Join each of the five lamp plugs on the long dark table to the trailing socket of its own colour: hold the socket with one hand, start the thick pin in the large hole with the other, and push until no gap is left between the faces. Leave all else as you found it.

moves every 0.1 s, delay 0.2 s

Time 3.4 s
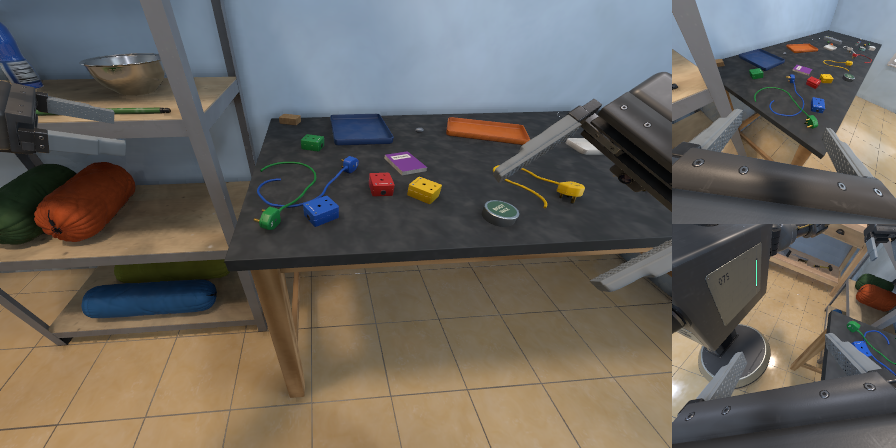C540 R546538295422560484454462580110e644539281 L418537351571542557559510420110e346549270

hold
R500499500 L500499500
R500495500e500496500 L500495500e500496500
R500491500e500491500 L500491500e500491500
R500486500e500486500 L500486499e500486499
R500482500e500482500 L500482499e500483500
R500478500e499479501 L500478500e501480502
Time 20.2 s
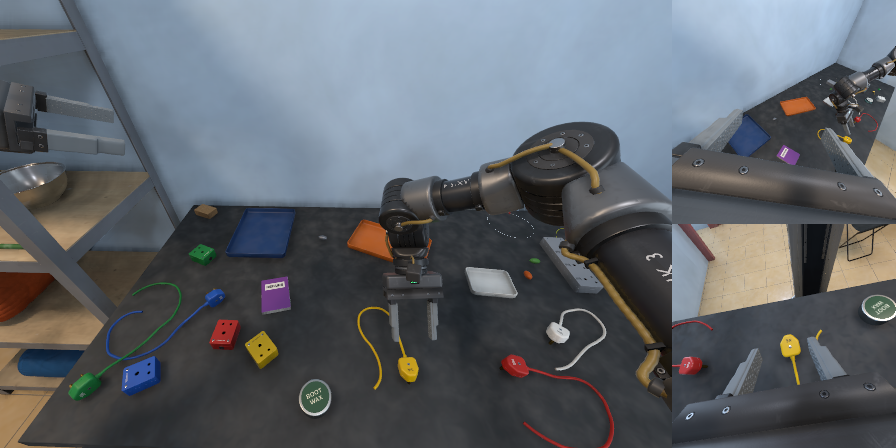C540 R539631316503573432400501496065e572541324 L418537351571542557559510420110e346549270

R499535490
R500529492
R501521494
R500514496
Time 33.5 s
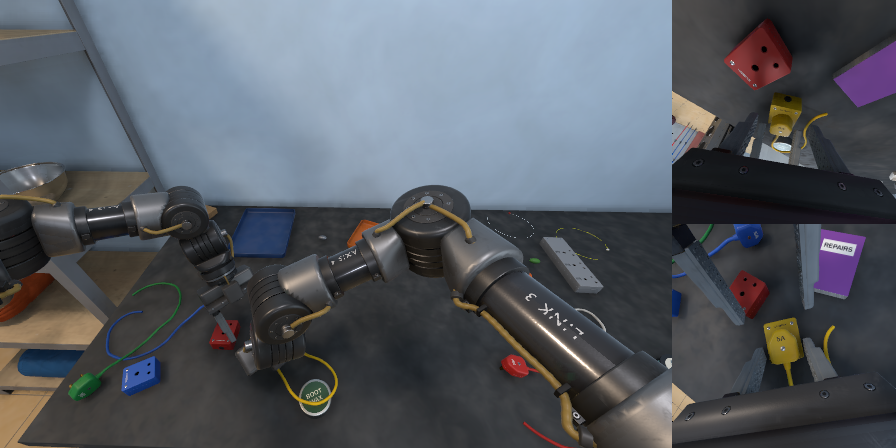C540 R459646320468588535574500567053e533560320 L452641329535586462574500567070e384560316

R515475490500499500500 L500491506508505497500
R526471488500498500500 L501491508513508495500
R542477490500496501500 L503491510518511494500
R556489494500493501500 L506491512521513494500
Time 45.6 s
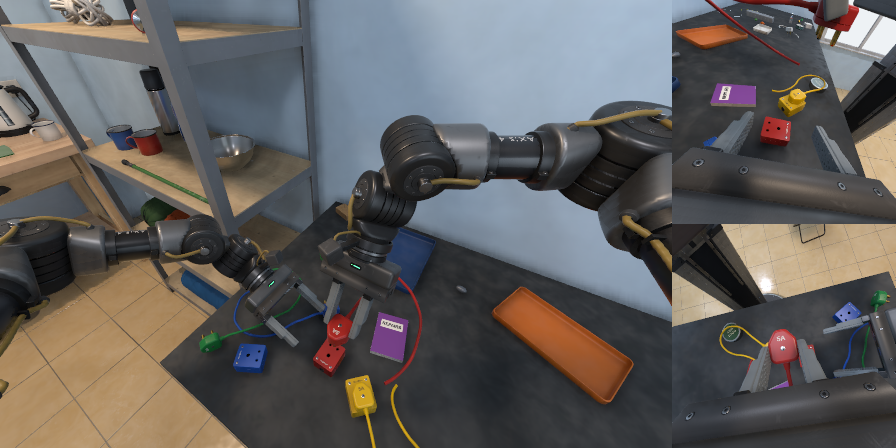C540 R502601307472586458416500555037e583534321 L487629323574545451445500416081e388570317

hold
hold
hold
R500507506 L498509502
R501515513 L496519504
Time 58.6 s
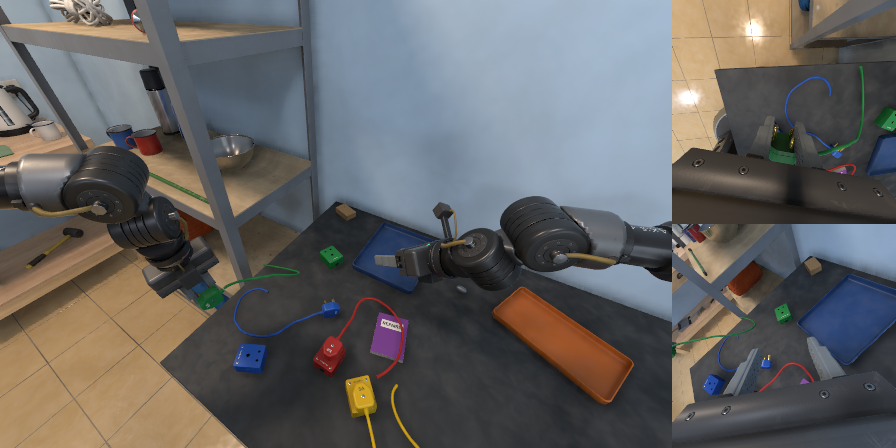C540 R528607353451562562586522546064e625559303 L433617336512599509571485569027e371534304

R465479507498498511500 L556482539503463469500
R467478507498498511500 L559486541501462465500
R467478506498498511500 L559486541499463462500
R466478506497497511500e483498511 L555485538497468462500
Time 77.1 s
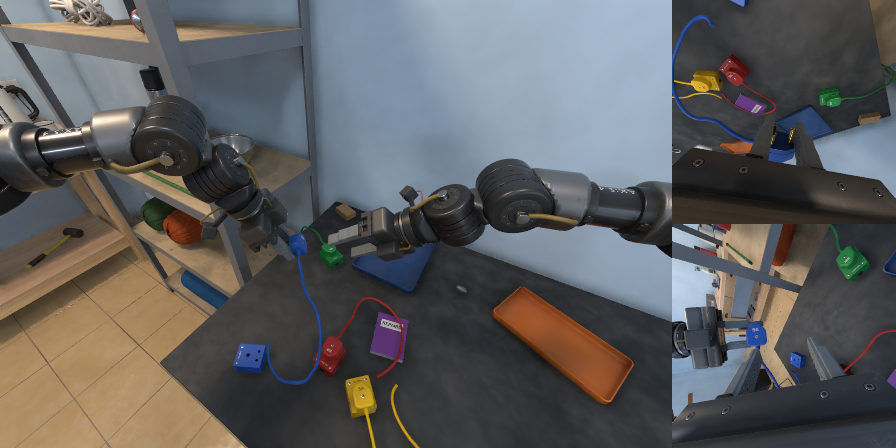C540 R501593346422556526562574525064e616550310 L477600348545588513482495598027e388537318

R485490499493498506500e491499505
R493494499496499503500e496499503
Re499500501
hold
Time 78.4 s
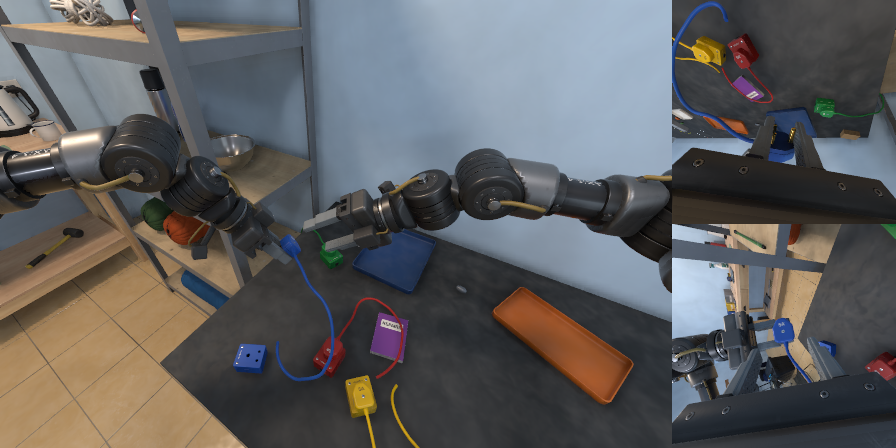C540 R490586345415550515552584515064e609551314 L474601347552584514462507592027e381541314

R481511503501501501500
R476514504
R477513504
R481511503
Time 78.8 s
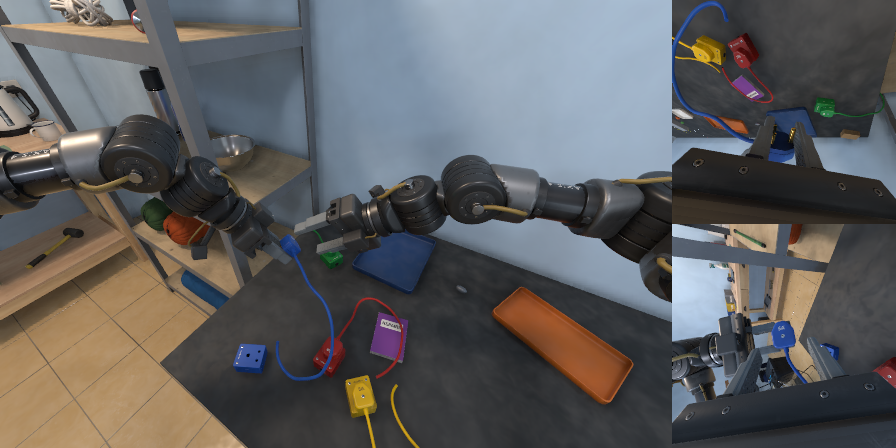C540 R485590346414549516551585515064e605553316 L474601347552584515462507592027e381542314

R486508502
R491505501 L500499499
R496502500
hold
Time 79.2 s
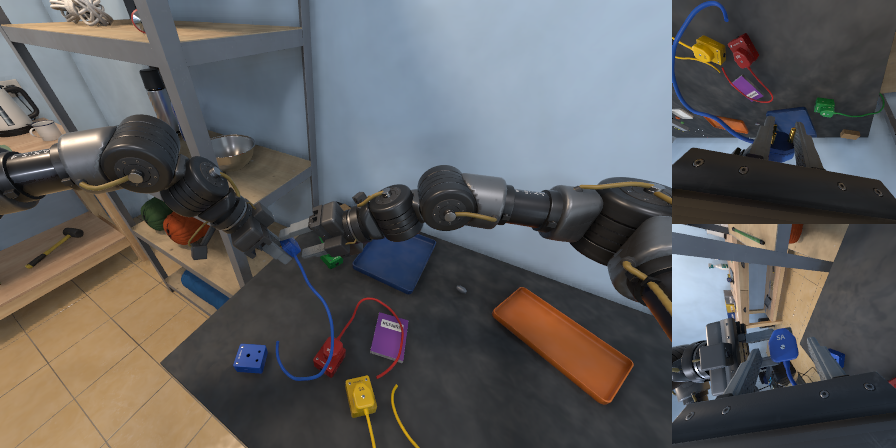C540 R478594347414549516551585515064e598557319 L474601347552584514462507592027e381542314

R500500500500500500460
R500500500500500500460
R500500500500500500460
R500500500500500500460
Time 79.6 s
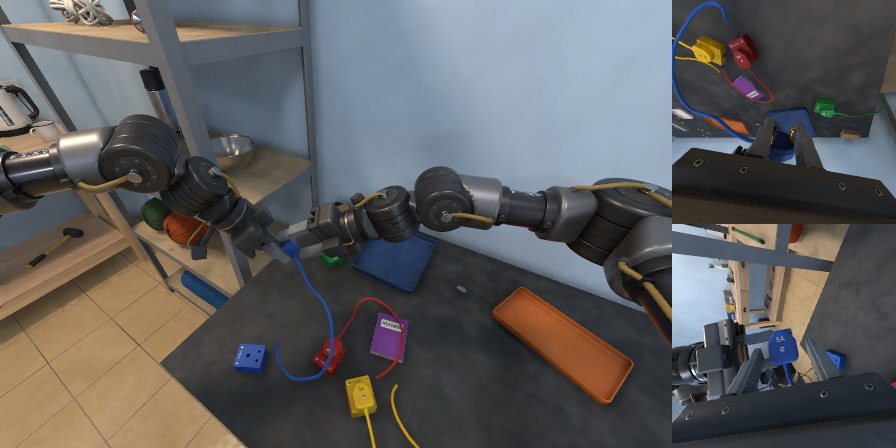C540 R477594347414549516551585515051e597557320 L474600347552584514462507592027e381542314

R500500500500500500490 L500499500500500500525
R500500500500500500490
R501500499500500500490
hold
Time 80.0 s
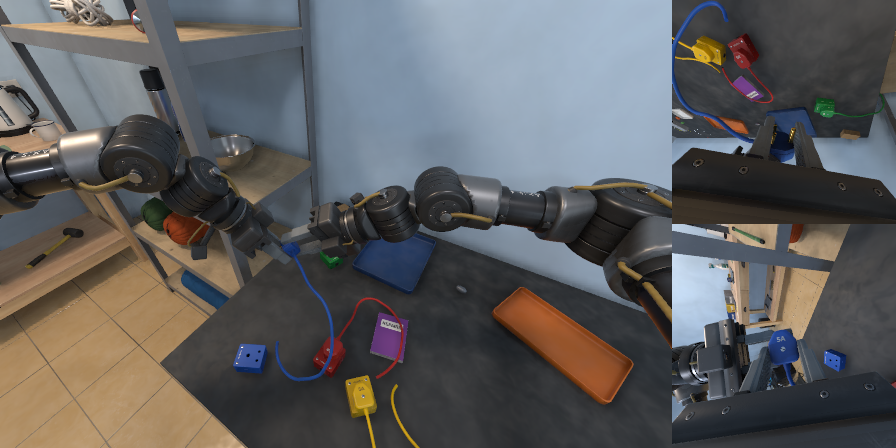C540 R477594347414549516551585515037e597557320 L474601347552584514462507592027e381542314

hold
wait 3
L496494499
L491487497
L484481493501501500500
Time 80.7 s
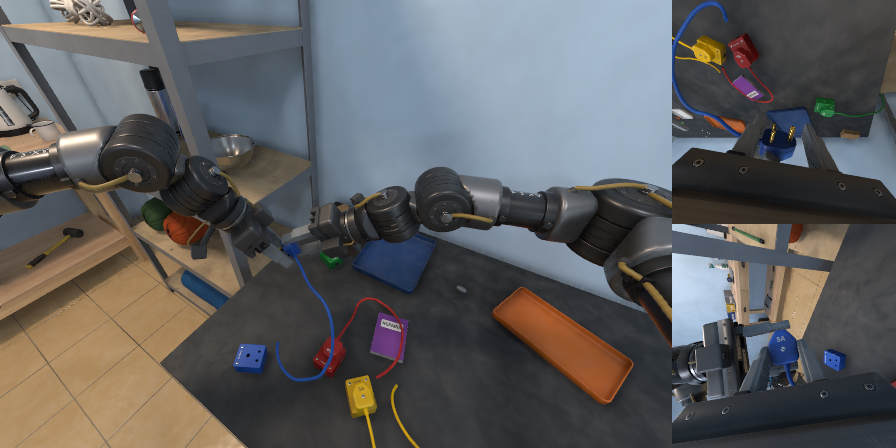C540 R477594347414549516551585515037e597557319 L474600347552584514462507592052e381541314

R499499499501499499500 L477482489501503501524
R496498492506496496500 L475503482501507501500
R493497484512491491500 L474527477501510502500
R487495471521482484500e477460506 L474547472501513502500
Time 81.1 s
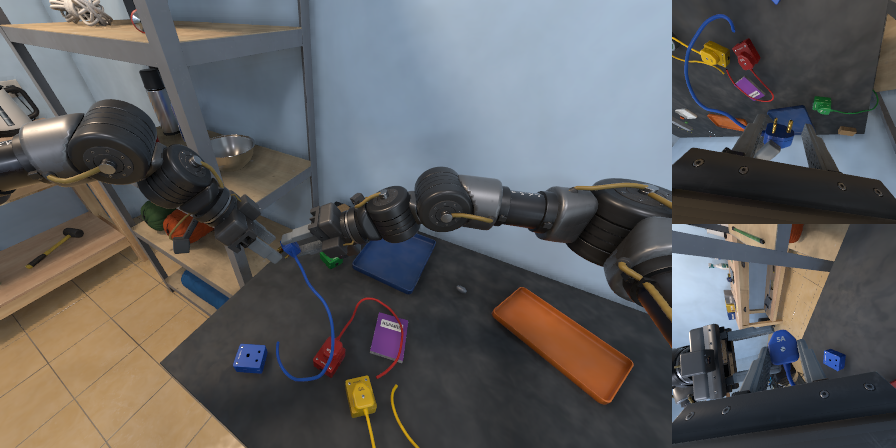C540 R477594347414549516551585515037e597557320 L468594345552584514464506593053e376538309

R483492461529474479500e466444505 L474553471502514502500
R481491453533468477500e455437502 L474557469502515502500e479529480
R481491451532465476500 L474556469502515501500e480528480
R482490450530462477500 L475556469502514501500e482528478
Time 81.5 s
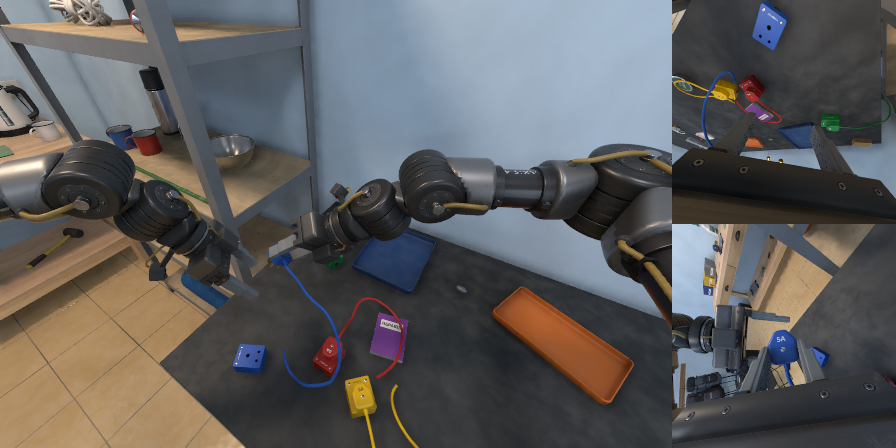C540 R472592337422561512558565549037e588543321 L458610334551585507480504598076e366547302

R483493453527461478500 L476555471502513501500e485527480
R486501461522465481500 L480545476502511501500
R490513472516471485500 L486532483501509500500
R496527488509482491500 L493517491
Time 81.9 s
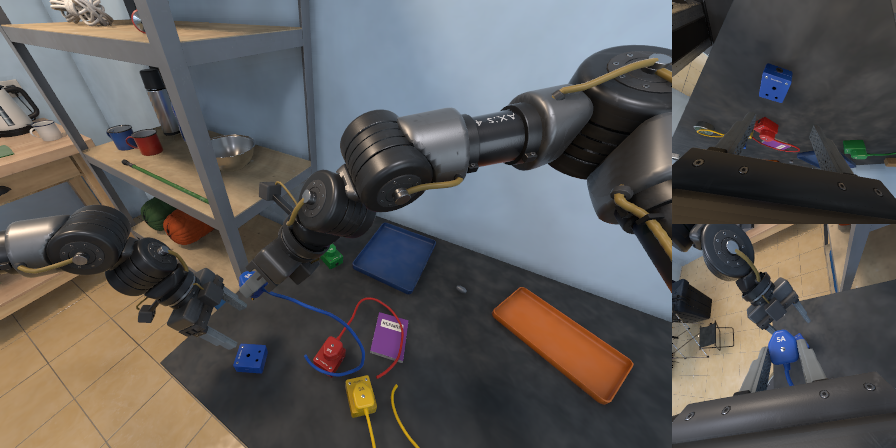C540 R465589317440580507534518592037e567519319 L448632322551586500500501600076e360559294

R501535501503493496500
R503528505
R502515503
R500504500
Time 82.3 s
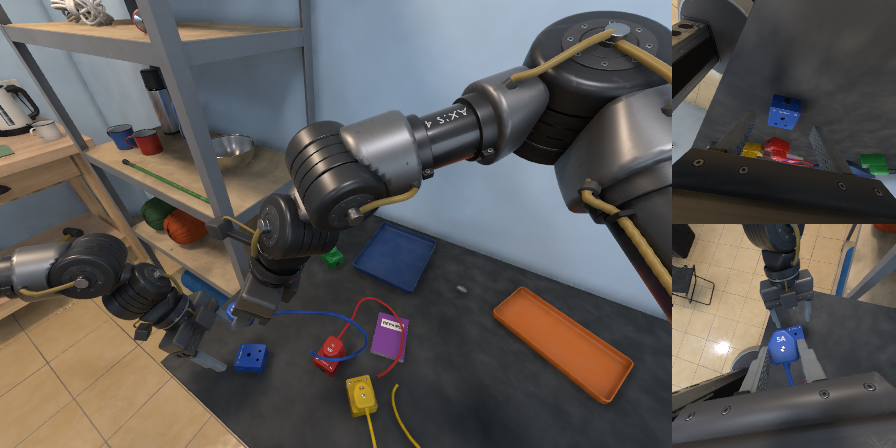C540 R462598311451587504508500600037e555517317 L444641318551586496508500600076e358563291

L499499499
hold
hold
R501500501500499500500
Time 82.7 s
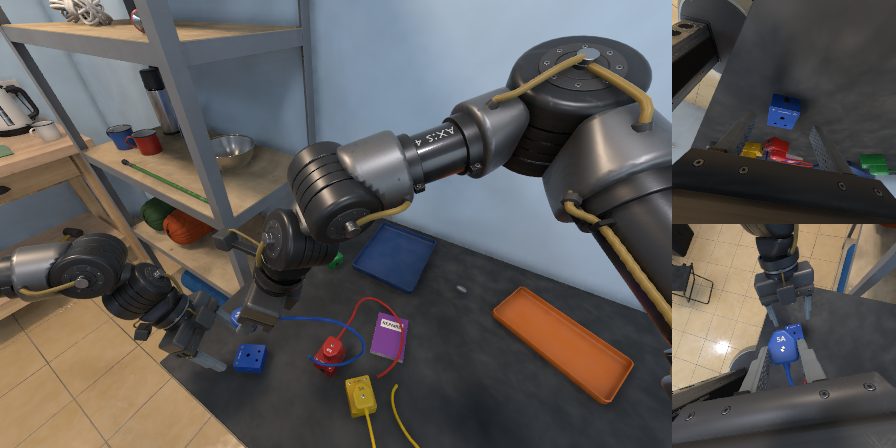C540 R462602312451587504508500600037e554520319 L444641318551586496507500600076e358563291

hold
hold
hold
hold
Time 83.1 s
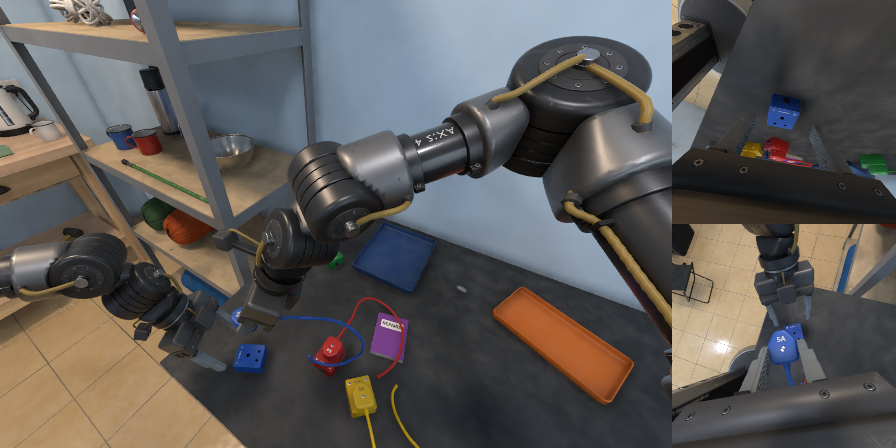C540 R462602312451587504507500600037e554520318 L444641318551586496507500600076e357563291

hold
hold
hold
hold
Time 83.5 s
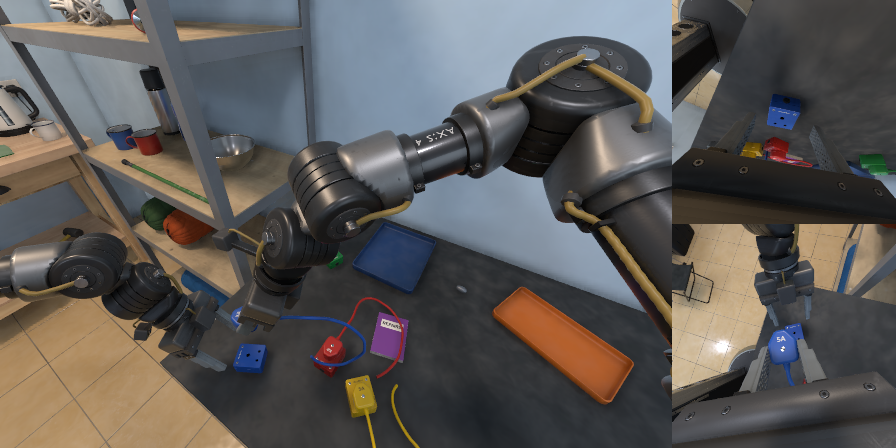C540 R462602312451587504507500600037e554520318 L444641318551586496507500600076e357563291

hold
R501504500 L504507500
R501509501 L508514499
R501517502 L512523499
R501523504 L514527499
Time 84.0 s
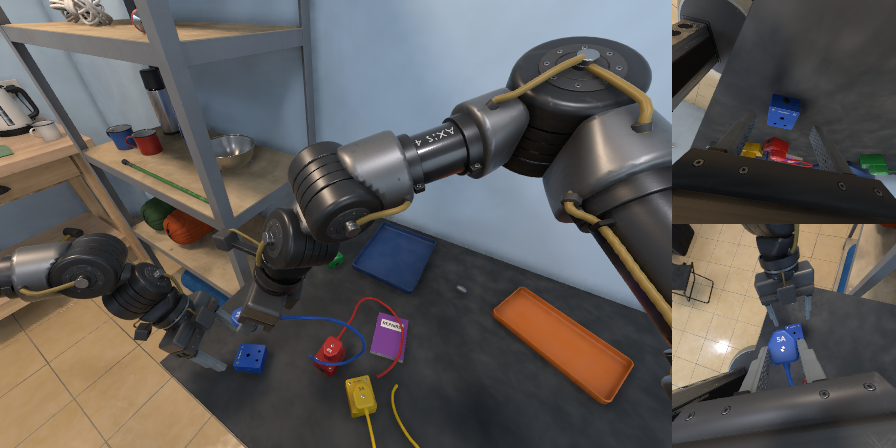C540 R463602312451587504507500600037e554520319 L444642318551586497507500600076e358563291

R501527504 L513525499
R501528504 L509518499500500500460
R501528503 L505510499500500500460
R501528503e499519505 L502504500500500500460
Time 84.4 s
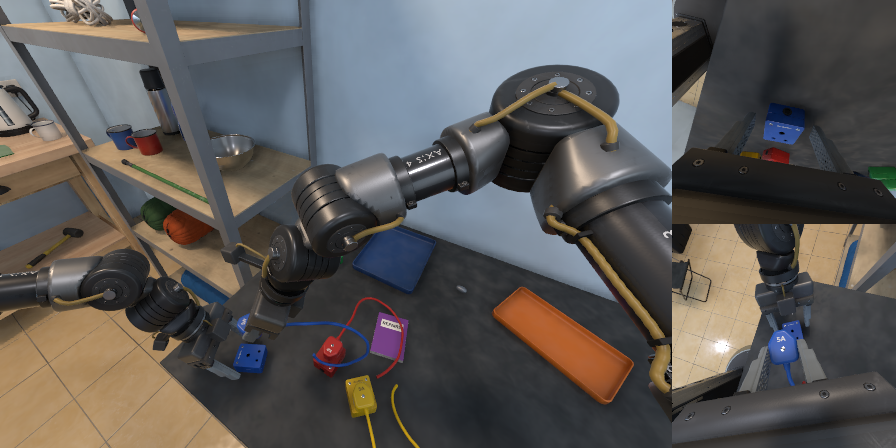C540 R463611313451587504507500600037e553527321 L449651318551586496507500600076e362570295

R498528504e496520504
R494529504e491522503 L500500500500500500460
R488531505 L500500500500500500460
R483530505 L500500500500500500490
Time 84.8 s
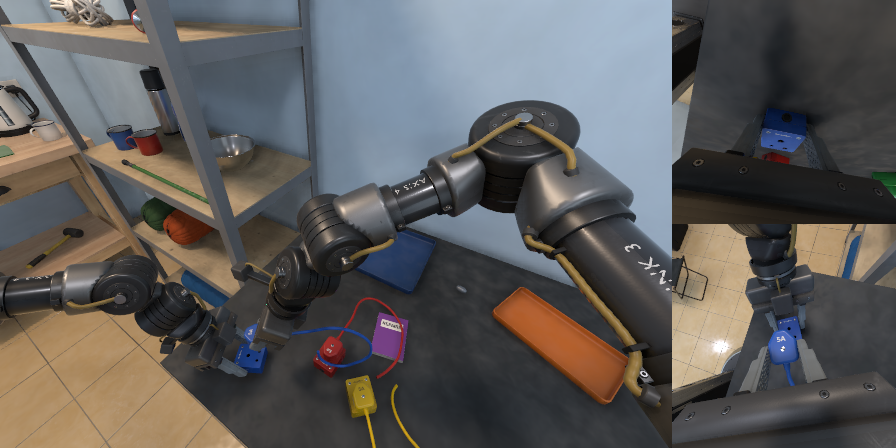C540 R463623315451587504507500600037e552536323 L451654318551586496508500600050e363572296

R483526504 L500500500500500500490
R487520503 L500500500500500500490
R493511502
hold
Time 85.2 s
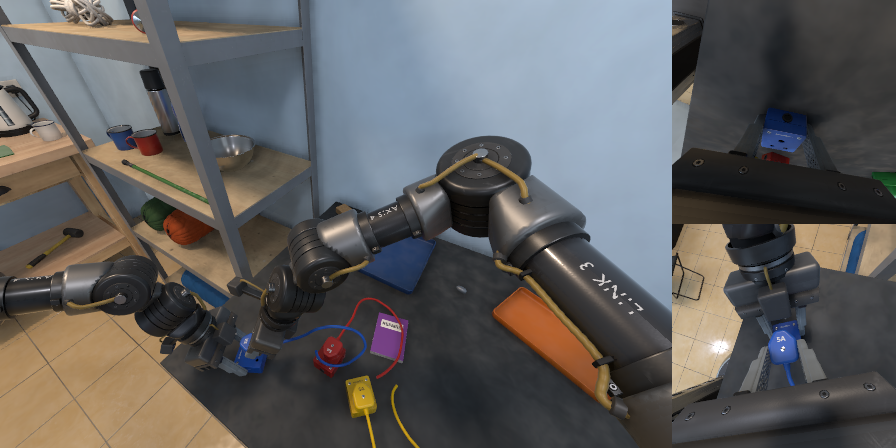C540 R457635316451587503507500600037e546546323 L451654318551586496508500600050e363572296

R500500500
hold
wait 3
R500502500
R500505501
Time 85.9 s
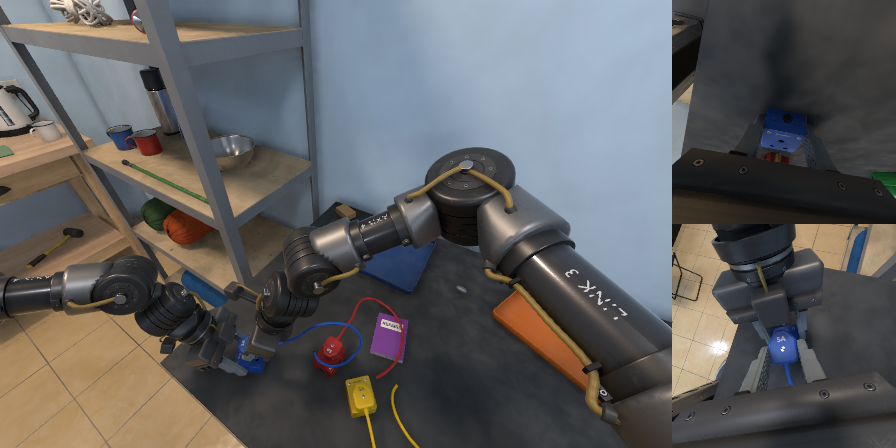C540 R455638317451587504507500600037e544549323 L451654318551586496508500600049e363572296

R500509501499501500500
R501510500
R501510500
R501508500
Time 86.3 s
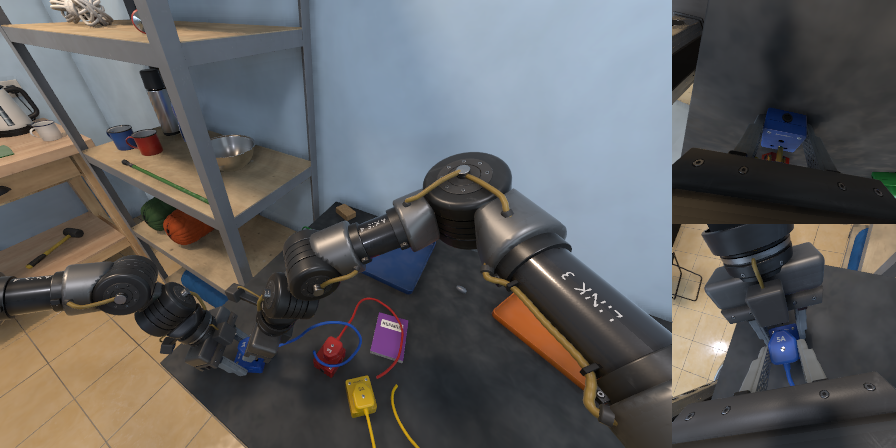C540 R455640317451587503508501600037e543550323 L451654318551586496508500600049e363572296

R500505500
hold
hold
hold
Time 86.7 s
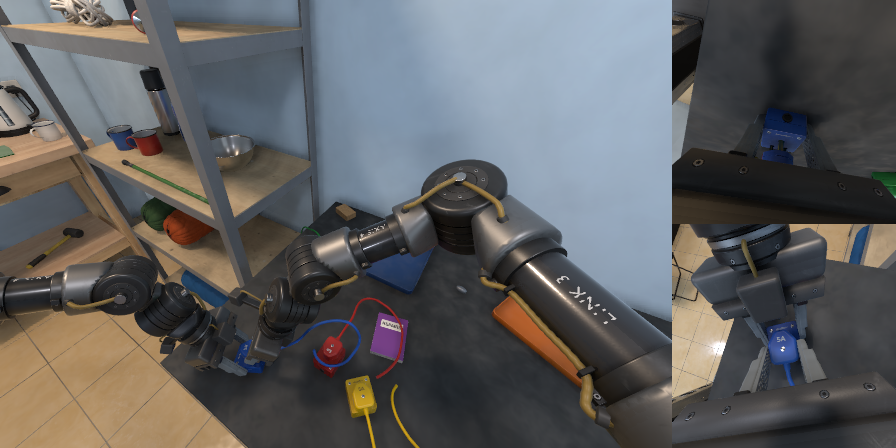C540 R455643317451587503508501600037e544553323 L450654318551586496508500600049e363572296

R500504500500500499500
R500508500
R500513500500500499500
R501516499500500499500
R501519500500501498500 L501500500500499500500
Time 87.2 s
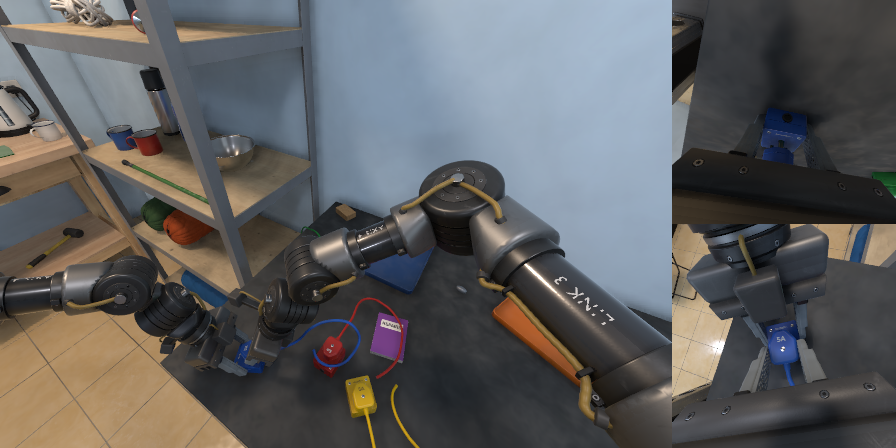C540 R455644317452588503507501600037e543553323 L450654318551586496508500600049e363572296

R501520500
R501518500
hold
R501517500499500496500
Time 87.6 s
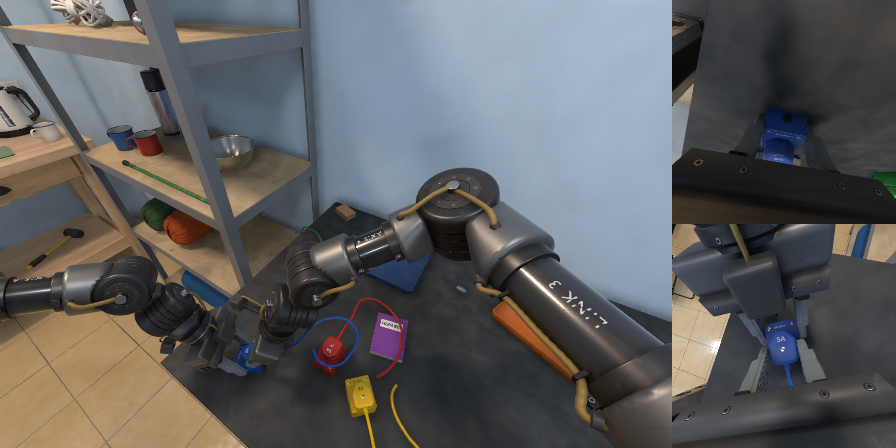C540 R455647318452587504507500600037e542556323 L450655318551586496508500600050e363572297

hold
hold
hold
R501511500499500498500 L501501500
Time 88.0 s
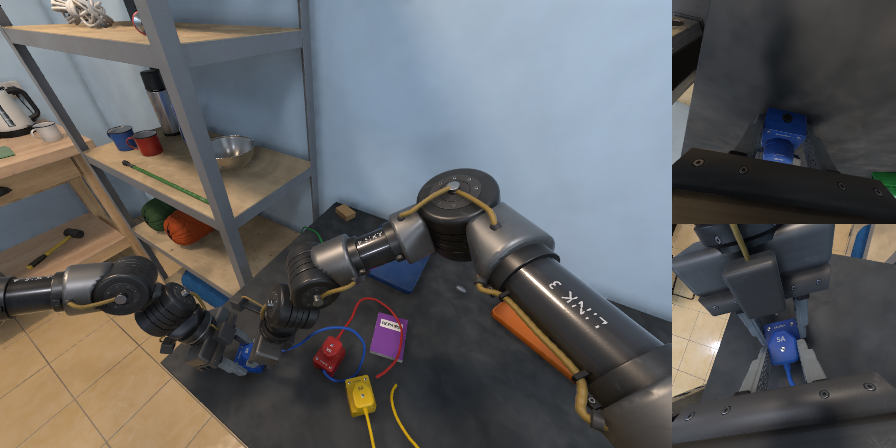C540 R455647318451587504507500600037e542556324 L450655318551586496507500600049e363572297

R500506500500500499500 L501502500500500501500
R500501500
R500498499500500501500
R500497499 L500503500
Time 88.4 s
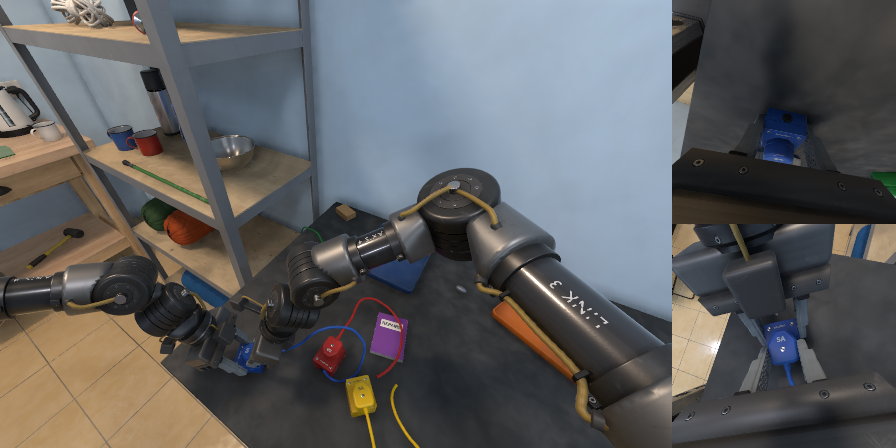C540 R455647318452587504507500600037e543556323 L450654318551586496507500600049e363572297

hold
L500503500
hold
R499497500
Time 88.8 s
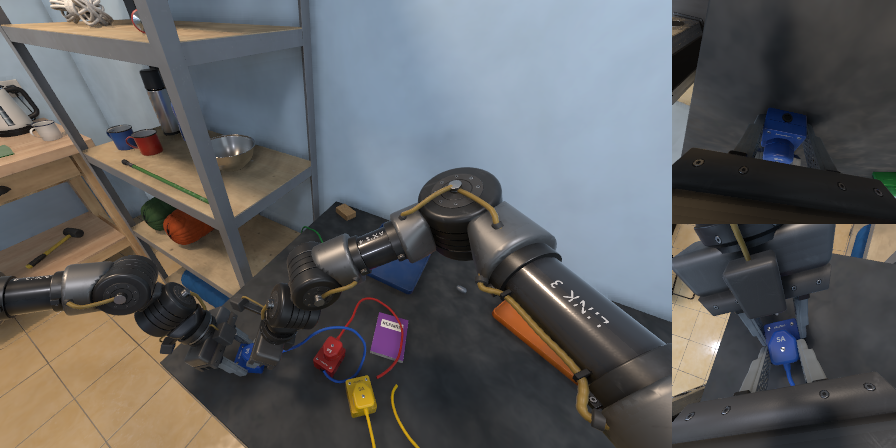C540 R455647317452587504507500600037e543556323 L451654317551586496508500600049e363572296

hold
hold
R499498499 L500501500
R499500499500500500516 L500500500500499500521
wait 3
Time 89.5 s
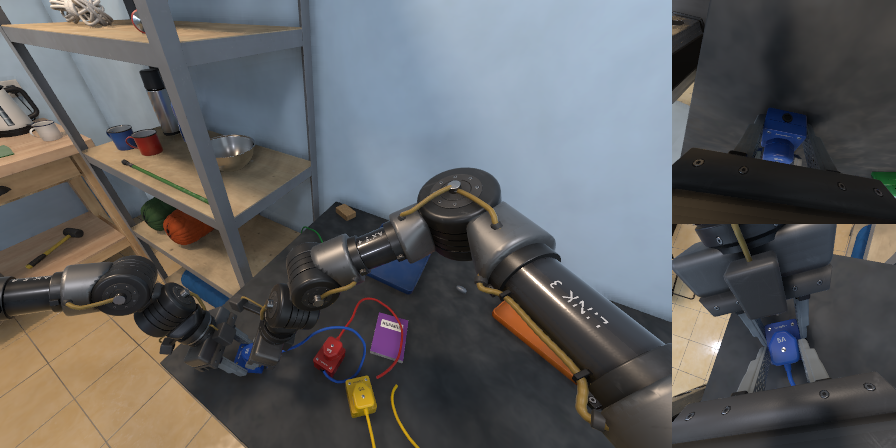C540 R455647317452587504507500600048e543556323 L451654317551586497507500600049e363572296

hold
hold
R501499500 L499499500
R504493500 L496493500
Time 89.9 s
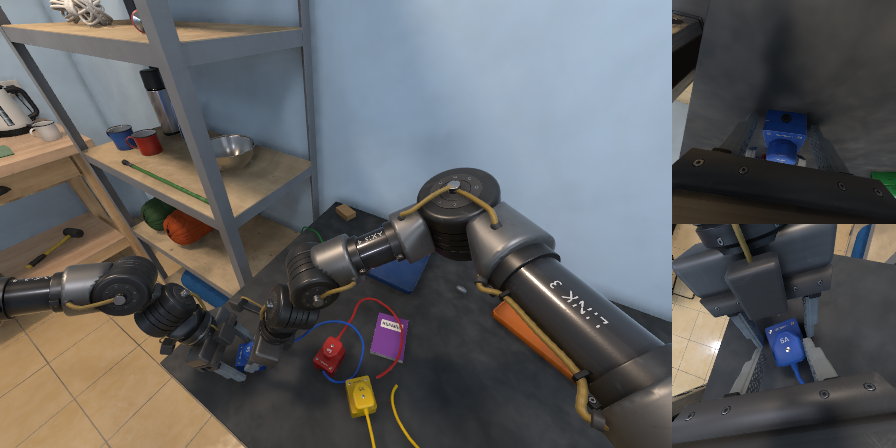C540 R455647317452587504507500600053e543556323 L451654318551586497507500600070e363572296

R508485500e507484501 L492484501500501500500
R513473499 L489473504501502501500
R516465498 L489463510504505502494
R513466498 L499460523509510505500e506470513
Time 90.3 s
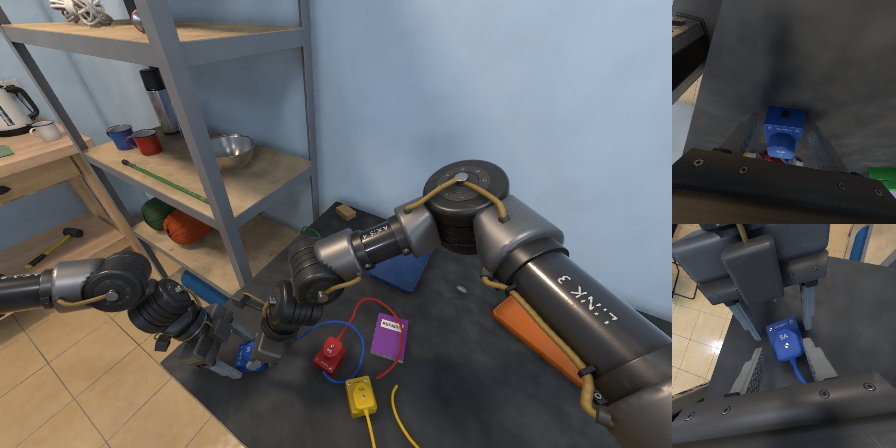C540 R457643317452587504507500600053e544553323 L448650318551586496508500600070e362570295

R507473499 L510461535514517508500
R503484500 L520466546517522510500
R501493501 L525470552519525512500
R500498500 L528478556519528514500
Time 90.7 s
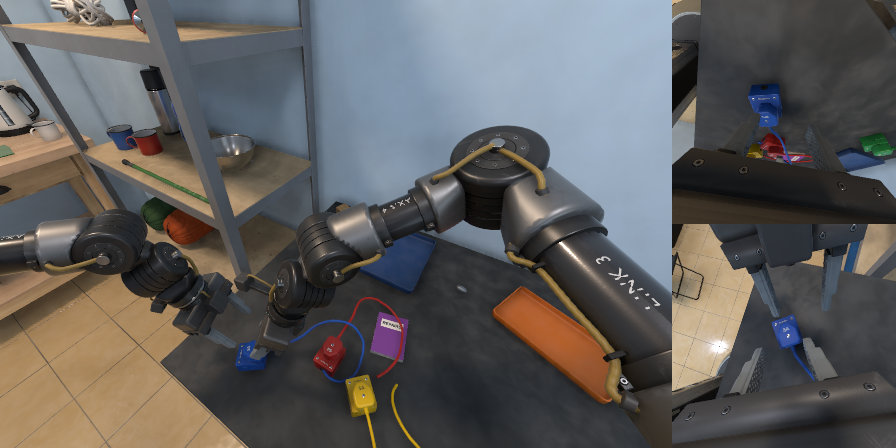C540 R461630317451587504507499600053e550542324 L449634328544590501525487596064e364559299

R500499500 L529484559519530516500
L529489560518531518500e565474539
L529491561518532519500e568474533
L530496561516532520500e573479528
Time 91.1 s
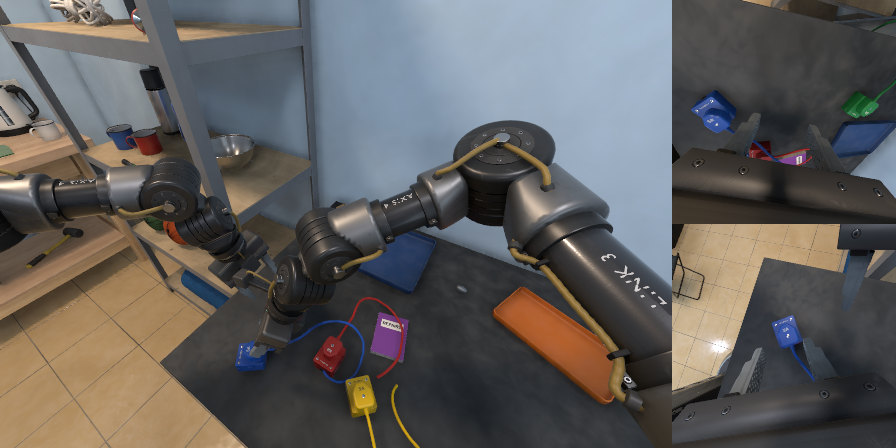C540 R462629317452587504507500600053e550540323 L460626351528595511563473573064e383549316

L529502559514532520500e576487523
L527511556512530520500e575496517
L524517552510527519500e571504511
L518516539507520515500
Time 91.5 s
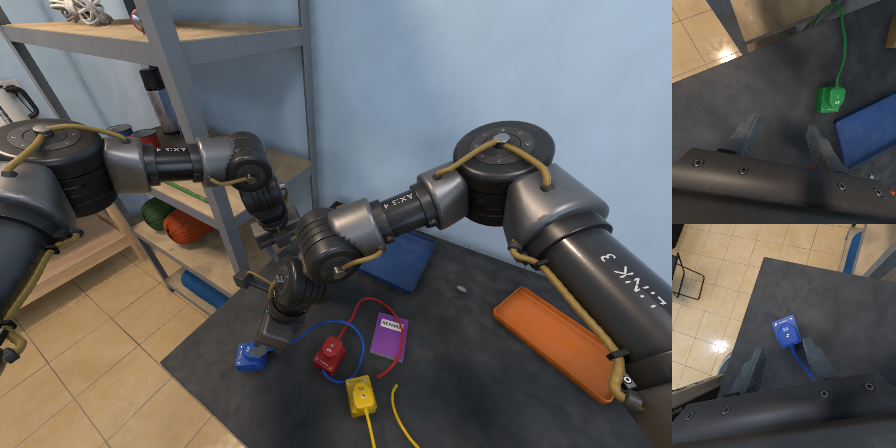C540 R461629317452587504507500600053e550541323 L472625375510597522593483532064e412541328

L512511525505513509500
L505506512503506505500
hold
hold
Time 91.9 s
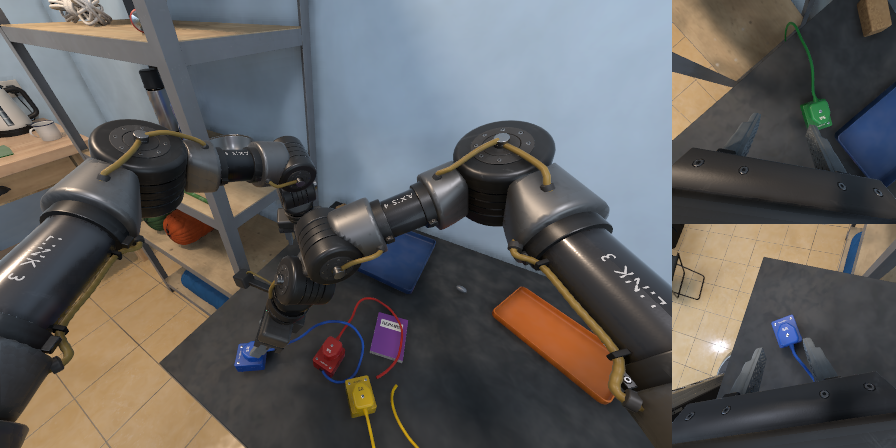C540 R461629317451587504507500600053e550540323 L478630389499596529600499506064e435542330

hold
hold
hold
B499500499
B494500493
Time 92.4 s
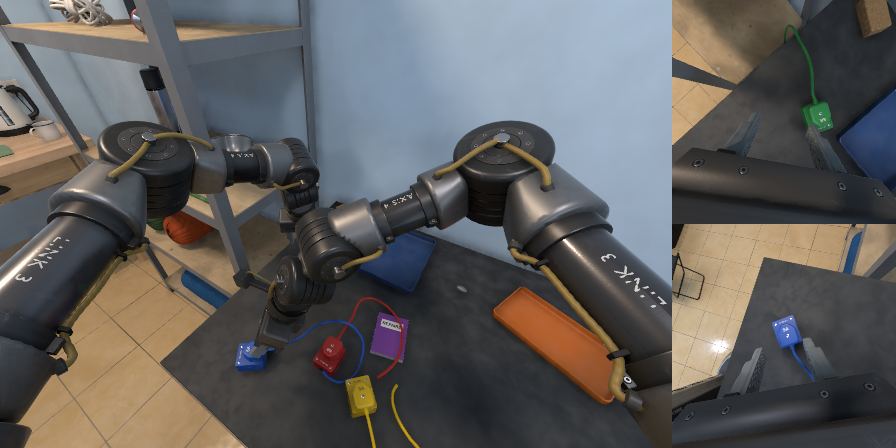C540 R461629317452587504507500600053e550540323 L478630389498596529600500506064e437543331

B484500480
L501498498500501500500 B473501465
R502498497 L503497497 B463502450
B455503441
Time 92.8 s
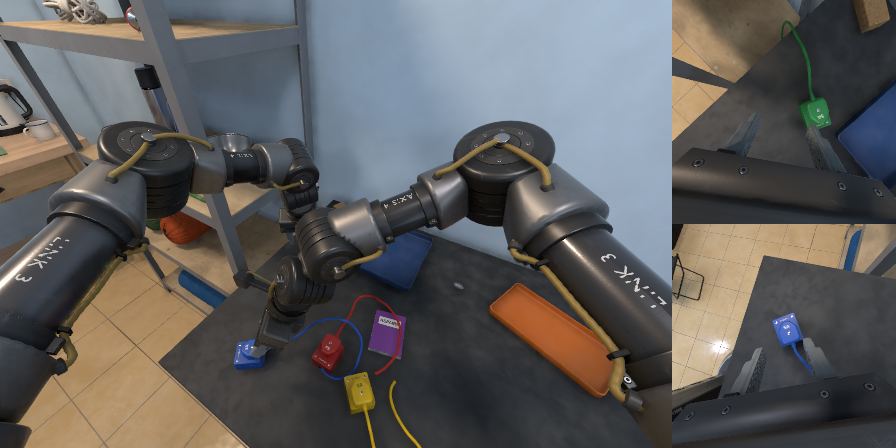C540 R462629316452588503507500600053e551540322 L479631389498596529600500506064e438543329

B447503434
R500499499 L500499499 B443504430
B441504427
R500499499 B441504428
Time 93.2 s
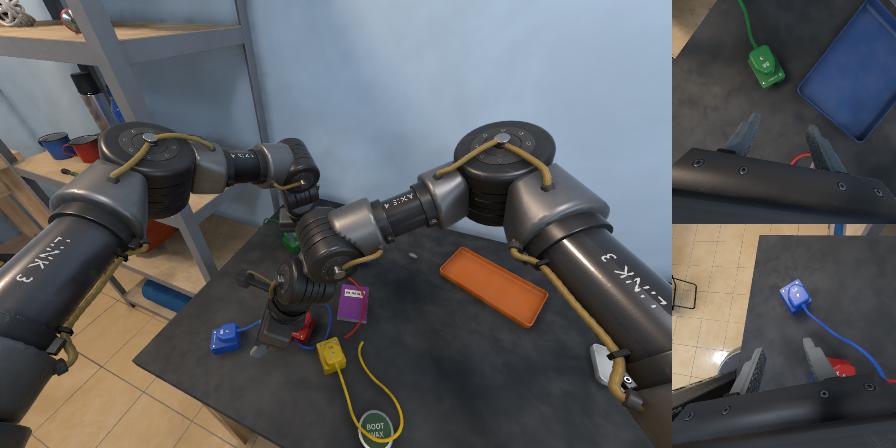C540 R461629317451587504507500600053e550540323 L479631389498596529600500505064e437543330

L500500500 B443504431
B449504437
B456503446
L498501501 B464502459
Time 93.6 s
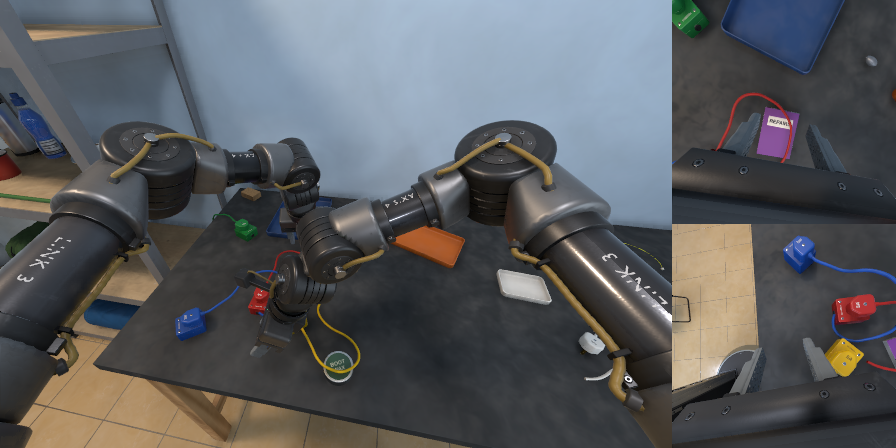C540 R462629317451587504507500600053e550540324 L479630390498596529600500505064e438543331

R497502502 B474501471
L497501501 B486501484
R498501501 L497501502 B496501493
B502501491
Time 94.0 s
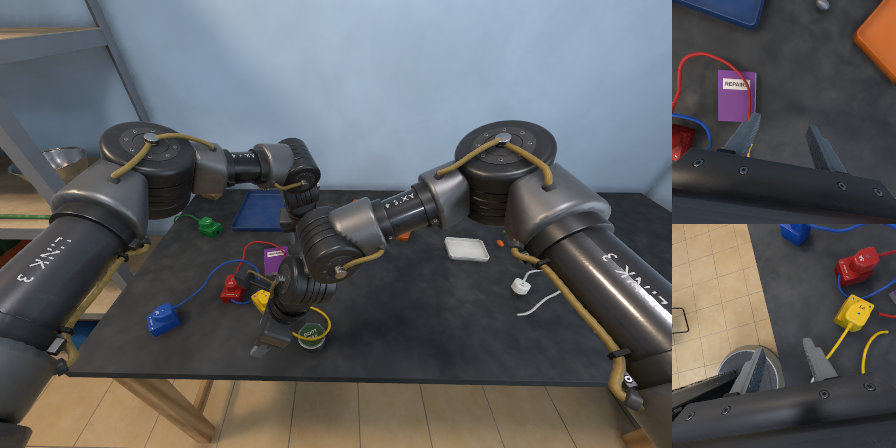C540 R462628317451587504507499600053e550541324 L479630390498596530600500505064e438543331

B504501480
R501500501 L502501500 B506501467
L504499499 B508500457
R503499500 B509500449
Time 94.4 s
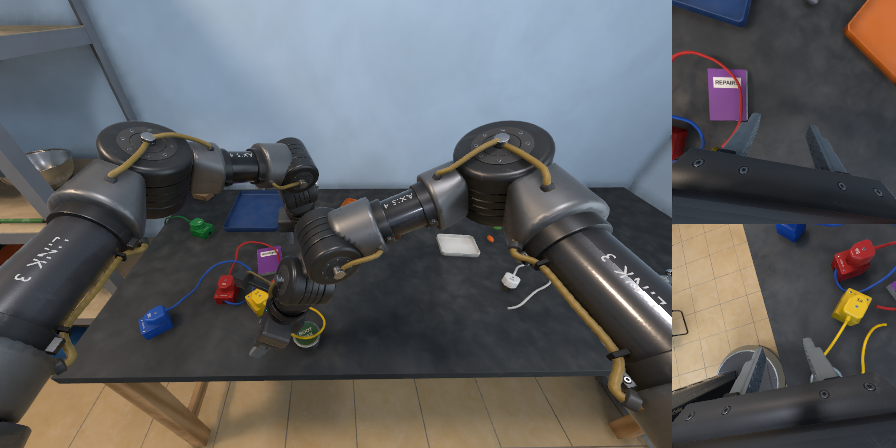C540 R462629316452588504507500600053e551540323 L479631389499596529600500505064e438543330

B511500440
L500501500 B512500433
R501500500 L501500500 B513500428
B514500423
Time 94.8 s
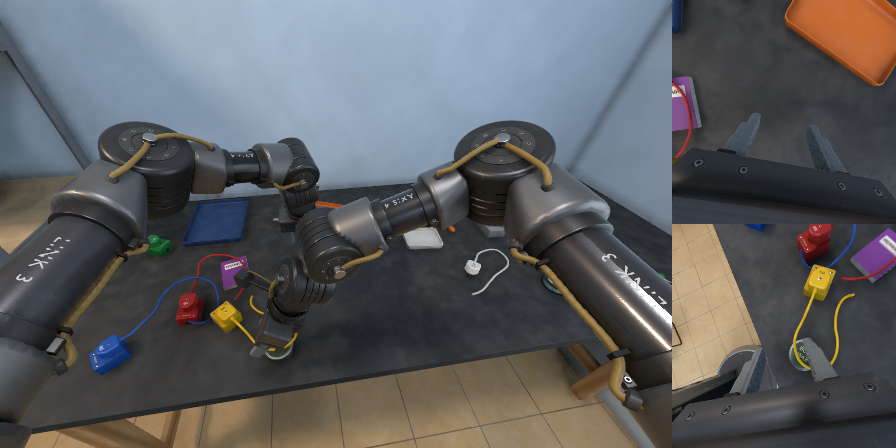C540 R462629317452587504507500600053e551540323 L479630390499596529600500505064e438543331

L502499499 B514500420
B515500417
B515499418
B514500420
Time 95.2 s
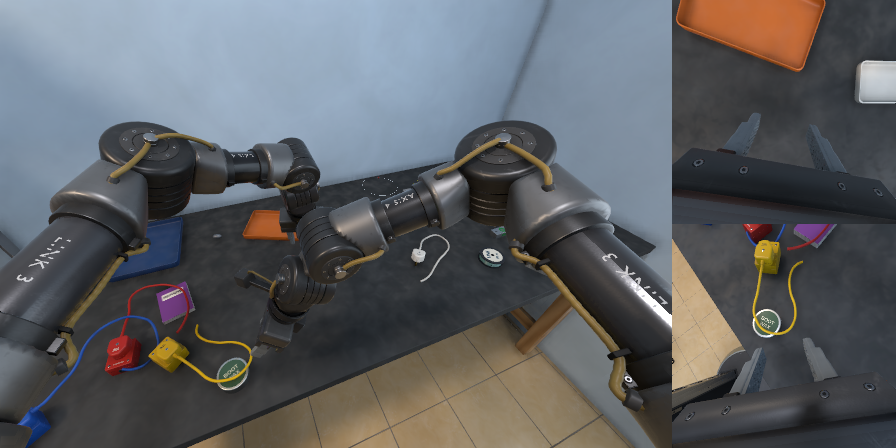C540 R462629317452587504507500600053e551540323 L479631389498596529600500505064e438543330

B513500424
B513500431
B512500436
B510500445
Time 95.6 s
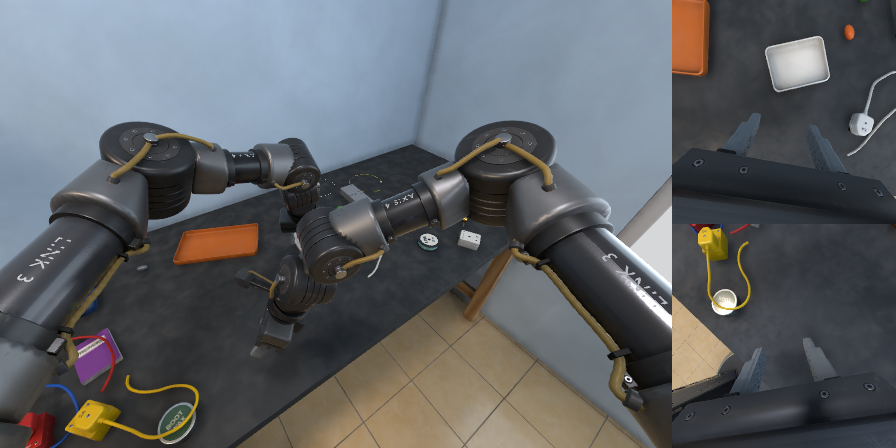C540 R462629317451587504507500600053e550540323 L479631389498596529600500505064e438543330

B508500454
R499500499 L499499500 B506500465
L498499499 B505500476
B503500488
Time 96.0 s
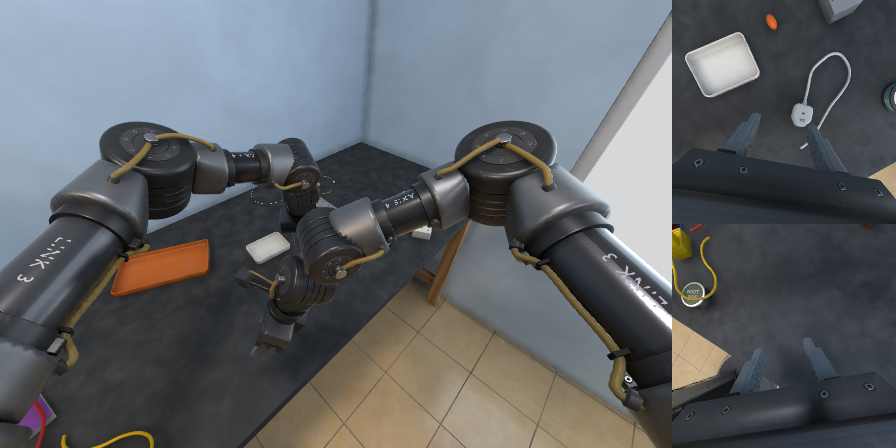C540 R462629317451587504507500600053e551540323 L479631389498596529600500505064e438543330

R498500500 L497500500
hold
hold
hold
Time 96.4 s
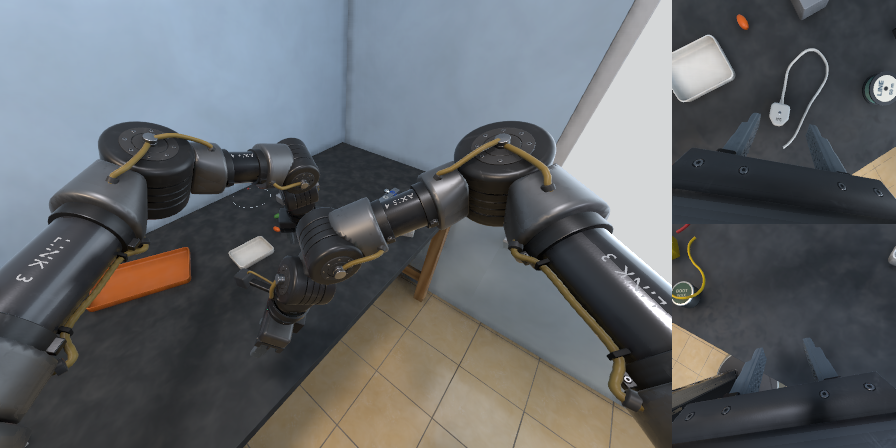C540 R462629317451587504507500600053e550541323 L478631389498596529600500505064e437543330

hold
L500501500 B500500500
L499508501
L498517501500499500500
